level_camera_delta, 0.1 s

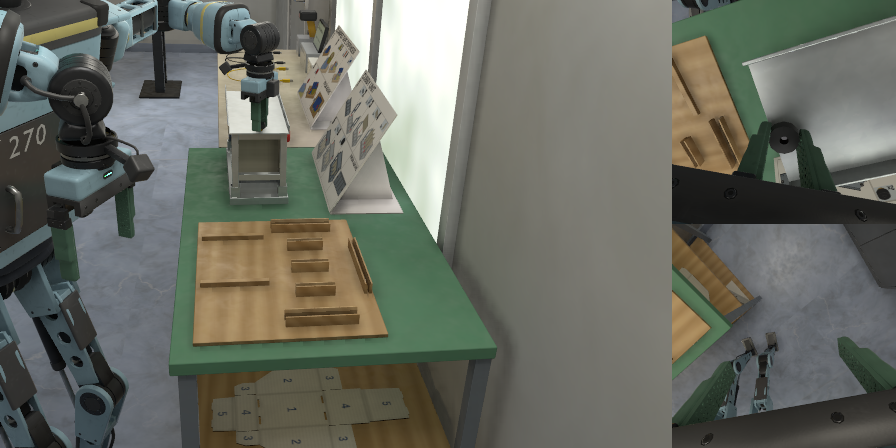R -279 445 781, 0 100 0, -31 0 -95, 110. L -157 559 1631, 0 100 0, 33 0 94, 28. Base. Camera 772, 2 45 89, 100 -5 0

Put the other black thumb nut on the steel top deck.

R500500500 L500501500500501500490 B500500500
